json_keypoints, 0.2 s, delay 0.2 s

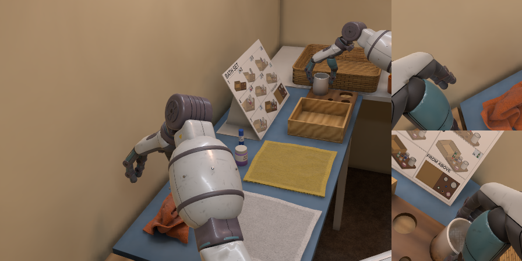R 587 -860 887, 0 0 -100, 100 0 0, 60, tips 21 18 153, 29 98 154, 6 99 154. L 837 185 1034, 0 0 -100, -100 0 0, 119, tips 22 14 152, 30 -130 154, 6 -130 154. Camera 343 943 1693, 38 -77 -50, -91 -40 -8
{"right": {"points": [587.1, -860.6, 1007.2, 547.2, -860.2, 887.1, 627.6, -860.3, 887.3], "thumb": [21.1, 17.8, 153.3], "index": [29.2, 98.1, 154.4], "middle": [6.2, 98.9, 154.2]}, "left": {"points": [837.4, 185.4, 1153.9, 767.8, 185.3, 1034.0, 906.8, 185.4, 1033.9], "thumb": [21.5, 13.6, 151.9], "index": [29.9, -129.6, 153.6], "middle": [5.8, -130.1, 154.5]}}

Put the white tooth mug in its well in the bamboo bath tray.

{"right": {"points": [586.6, -860.4, 998.4, 554.1, -860.1, 878.3, 619.7, -860.1, 878.5], "thumb": [21.2, 25.8, 153.1], "index": [29.1, 93.1, 154.3], "middle": [6.5, 96.7, 153.9]}, "left": {"points": [837.3, 185.6, 1154.0, 767.7, 185.5, 1034.1, 906.7, 185.5, 1034.0]}}
